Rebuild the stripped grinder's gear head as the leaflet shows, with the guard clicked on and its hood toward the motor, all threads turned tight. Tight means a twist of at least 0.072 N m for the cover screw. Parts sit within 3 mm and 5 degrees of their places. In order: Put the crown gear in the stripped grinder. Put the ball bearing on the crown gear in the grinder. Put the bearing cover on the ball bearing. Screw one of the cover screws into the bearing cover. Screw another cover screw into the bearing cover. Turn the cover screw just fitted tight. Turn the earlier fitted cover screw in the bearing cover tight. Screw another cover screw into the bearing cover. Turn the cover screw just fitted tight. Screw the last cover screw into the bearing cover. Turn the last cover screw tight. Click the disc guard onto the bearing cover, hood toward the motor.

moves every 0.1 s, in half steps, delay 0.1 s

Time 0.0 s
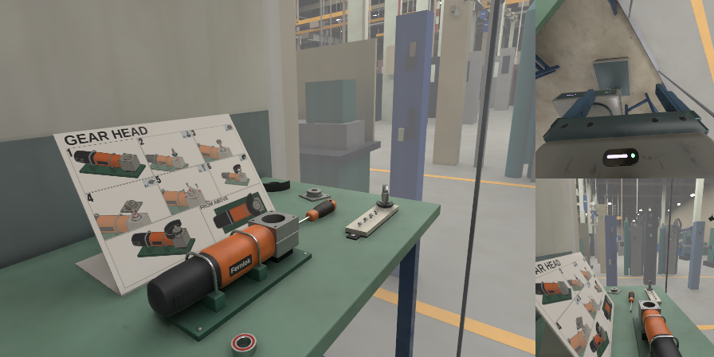C515 R642506369500600501594500533110e632431283

hold
B505500503
B516500510
B532501520
B545501530
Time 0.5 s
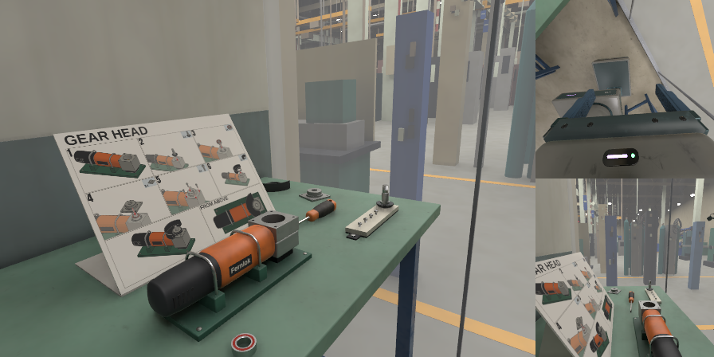C515 R639506372500600501594500534110e631431285

B555502535
B558502536
R498500501 B556502535
B549501530
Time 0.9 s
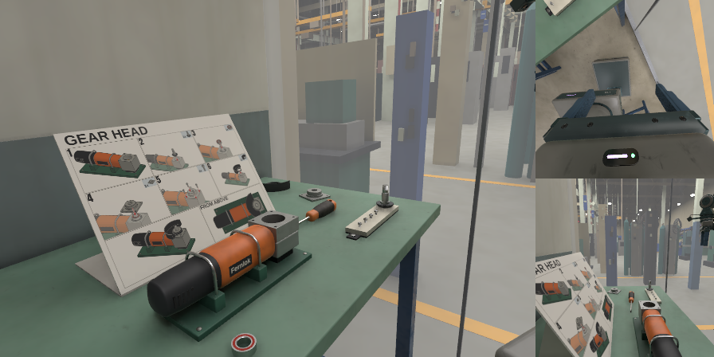C515 R621506395500600500590500544110e623431305

B537501523
B522500513
hold
R505498496
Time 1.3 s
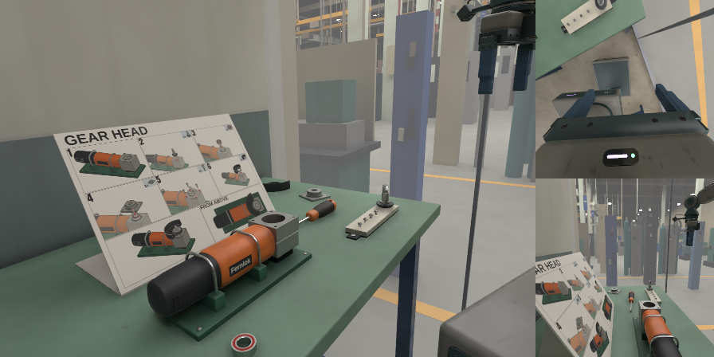C515 R609507407500600500587500549110e615431320

hold
hold
hold
hold
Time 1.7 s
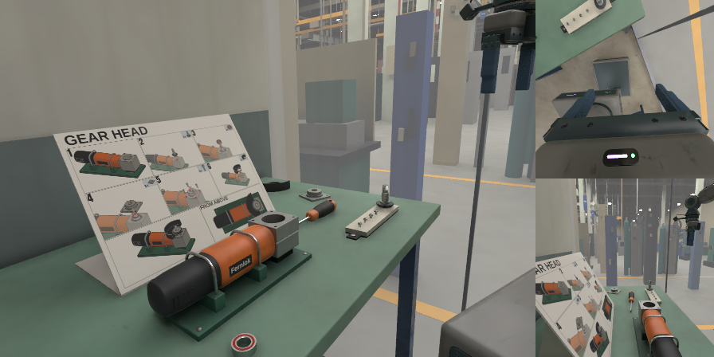C515 R610506406500600501587500549110e615431320

hold
R497502503
R492504512501498497500
R484510527502494495500
R472518541501492493500
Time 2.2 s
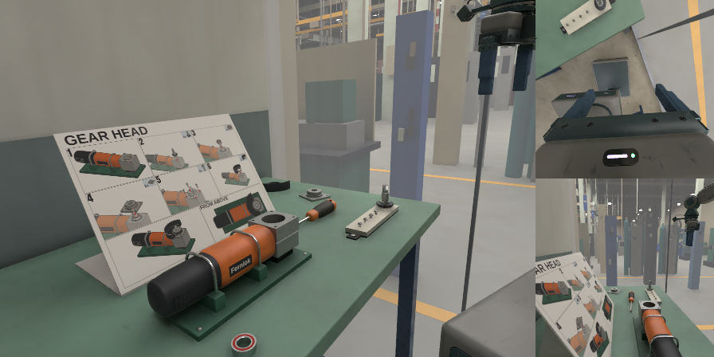C515 R609507408501600501587499550110e614430321

R461528555503490492500
R452538565503486492500
R447550572503484492500
R440564577502482495500e442508591
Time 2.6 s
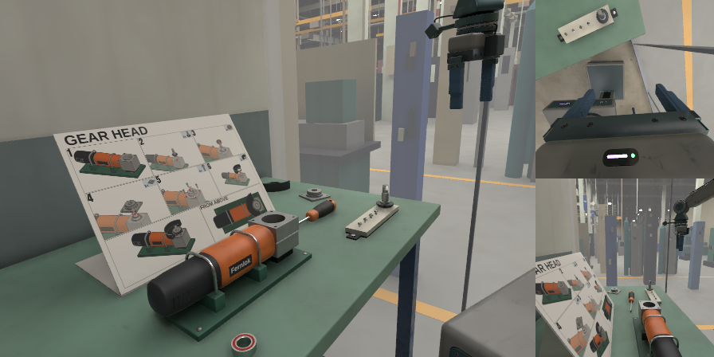C515 R600514420506600503582493557110e607430333

R435578575499482498500e449516597
R435588571498482501500e460524601
R434594562499482503500e465530599
R437594555498484505500e474534593
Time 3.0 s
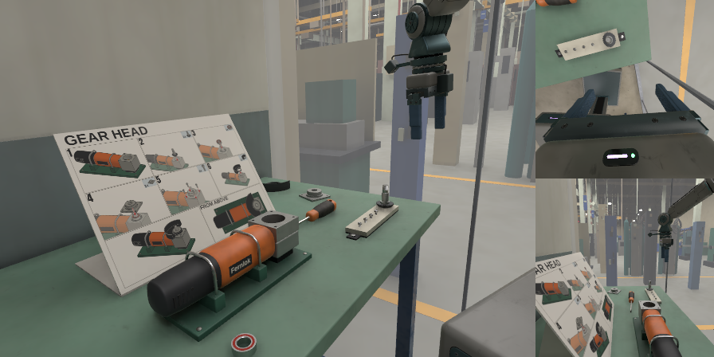C515 R586530435508600503574492567110e595433353

R442590546497486508500e481536585
R447582534498488510500e487534574
R458568523500490509500e493528558
R470550516499492507500
